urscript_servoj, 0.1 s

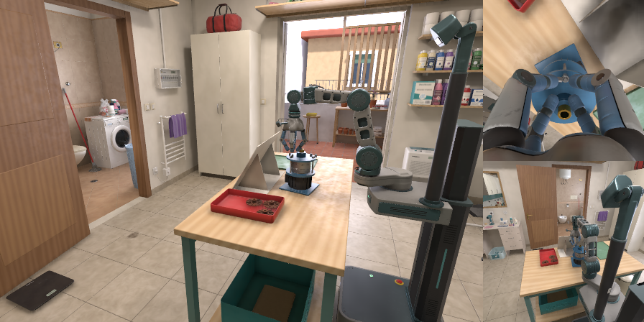R joints -34 35 8 87 0 85 83, 558 82 236, 0 0 -100, 9 -100 0, 30, tips 0 -24 158, 25 0 158, 0 25 157, -25 0 158. Torso joints 581. Base. Camera 291 1434 585, 36 -88 -29, -93 -38 -1
servoj([-0.5879, 0.6163, 0.1354, 1.5260, -0.0018, 1.4796, 1.4554])
rq_move(207)
set_thumb([0.000, -0.024, 0.158])
set_index([0.025, 0.000, 0.158])
set_middle([0.000, 0.025, 0.157])
set_ring([-0.025, 0.000, 0.158])
set_torso([0.581])
set_base([0.000, 0.000, 0.0000])

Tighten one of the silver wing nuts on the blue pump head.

servoj([-0.5825, 0.6481, 0.0037, 1.6344, -0.0070, 1.5031, 1.3275])
set_thumb([0.000, -0.025, 0.158])
set_middle([0.000, 0.024, 0.157])
set_base([0.000, 0.000, 0.0003])
